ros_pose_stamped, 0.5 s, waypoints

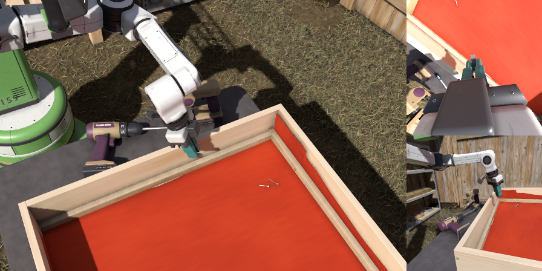R 699 426 176, 23 26 -94, 76 -65 0, 10. Camera 1314 104 1178, -52 30 -80, 45 89 4
pose: {position: {x: 0.6990, y: 0.4259, z: 0.1757}, orientation: {x: -0.894, y: -0.411, z: -0.162, w: 0.073}}
gripper: {position: 0.0096}

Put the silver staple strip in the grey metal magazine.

pose: {position: {x: 0.5187, y: 0.4100, z: 0.2348}, orientation: {x: -0.815, y: -0.552, z: -0.146, w: 0.096}}
gripper: {position: 0.0072}
